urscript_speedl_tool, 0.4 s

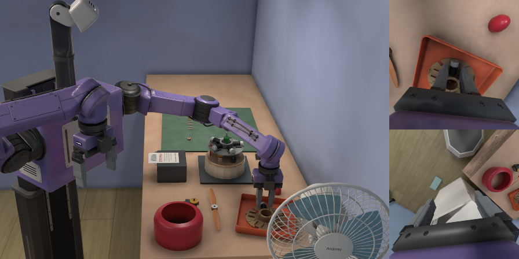R -230 665 1044, 0 100 0, 57 0 82, 94. L 268 964 1355, 0 100 0, 100 0 3, 30. Base. Camera 1803, 1 45 89, 100 -3 0

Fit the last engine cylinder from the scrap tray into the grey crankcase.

speedl(in_tool([0.000, 0.000, 0.000, 0.00, 0.00, 0.00]), a=5) # right
rq_move(0) # right
speedl(in_tool([0.000, 0.000, 0.010, 0.00, 0.00, 0.00]), a=5) # left
rq_move(173) # left
set_base([0.000, 0.000, 0.000])
